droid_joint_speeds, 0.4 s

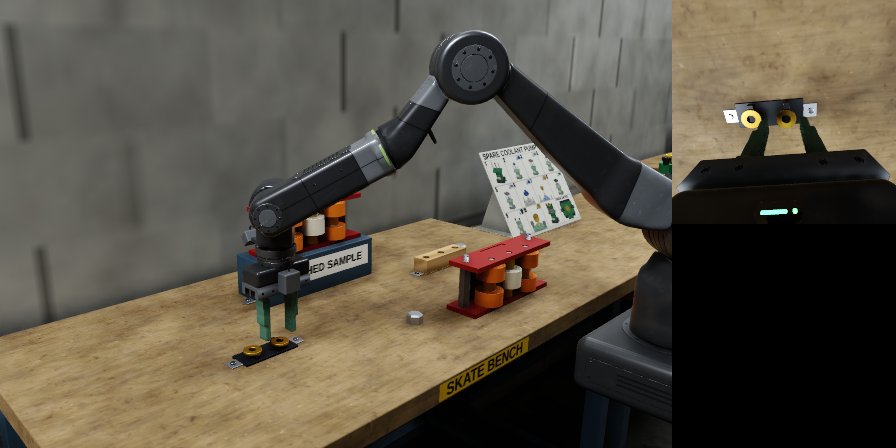R joints -48 63 56 0 61 47, 551 440 42, 1 0 -100, 1 -100 0, 44. Torso joints 510. Base. Camera -263 1031 504, 72 -64 -26, -67 -74 -1

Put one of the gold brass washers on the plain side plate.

[0.01, 0.01, 0.01, 0.00, -0.02, -0.01, 0.60, 0.000, 0.000, 0.000, 0.000]
